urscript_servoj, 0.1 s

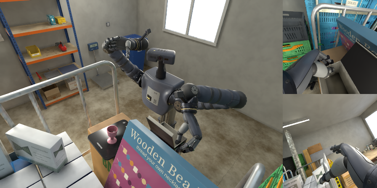R joints 145 25 -71 110 -129 96 -47, 395 -3 1767, 81 56 -17, 55 -64 53, 96, tips 15 -12 123, 21 106 124, 4 106 125, -13 107 122, -28 104 102. L joints 8 124 24 104 86 -87 120, 470 468 1546, 64 -8 -76, -7 -100 4, 0, tips 17 -40 124, 27 -51 125, 5 -52 124, -12 -51 122, -27 -51 108. Torso joints 886. Camera 820 633 2071, -54 -58 -60, -74 67 1
servoj([2.5373, 0.4311, -1.2407, 1.9136, -2.2433, 1.6794, -0.8227]) # right
rq_move(0) # right
set_thumb([0.015, -0.012, 0.123]) # right
set_index([0.021, 0.106, 0.124]) # right
set_middle([0.004, 0.106, 0.125]) # right
set_ring([-0.013, 0.107, 0.122]) # right
set_little([-0.028, 0.104, 0.102]) # right
servoj([0.1431, 2.1574, 0.4211, 1.8154, 1.5008, -1.5264, 2.0931]) # left
rq_move(255) # left
set_thumb([0.017, -0.040, 0.124]) # left
set_index([0.027, -0.051, 0.125]) # left
set_middle([0.005, -0.052, 0.124]) # left
set_ring([-0.012, -0.051, 0.122]) # left
set_little([-0.027, -0.051, 0.108]) # left
set_torso([0.886])

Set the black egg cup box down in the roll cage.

servoj([2.5363, 0.4298, -1.2419, 1.9117, -2.2446, 1.6781, -0.8229]) # right
set_thumb([0.014, -0.012, 0.123]) # right
set_index([0.022, 0.106, 0.124]) # right
set_middle([0.004, 0.106, 0.126]) # right
set_ring([-0.013, 0.107, 0.121]) # right
set_little([-0.028, 0.105, 0.102]) # right
servoj([0.1391, 2.1576, 0.4205, 1.8134, 1.5003, -1.5237, 2.0935]) # left
set_thumb([0.017, -0.039, 0.124]) # left
set_index([0.027, -0.052, 0.125]) # left
set_middle([0.005, -0.053, 0.124]) # left
set_ring([-0.012, -0.052, 0.122]) # left
set_little([-0.027, -0.052, 0.108]) # left
